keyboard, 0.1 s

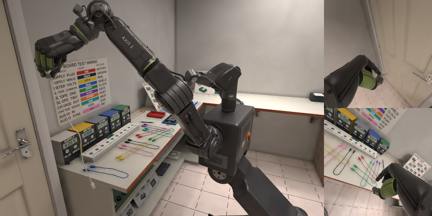R 81 410 1282, 0 100 0, -82 0 58, 10, tips 15 29 125, 16 64 126, 6 44 75, -10 40 66, -21 39 59. L -327 83 582, -43 88 20, 68 17 71, 1, tips 15 -34 124, 16 -57 126, 6 -44 65, -10 -42 57, -22 -41 52. Base. Camera 665, -1 32 95, 100 2 0

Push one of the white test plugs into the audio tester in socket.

L> x1 B -1 1 0.0
